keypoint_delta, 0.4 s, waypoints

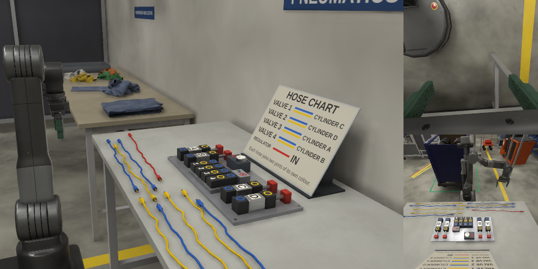R -539 447 1450, 0 100 0, -40 0 92, 110. Base. Camera 551, 0 30 95, 100 -2 0

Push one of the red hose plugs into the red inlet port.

R525489495487497529507502450 B500500500
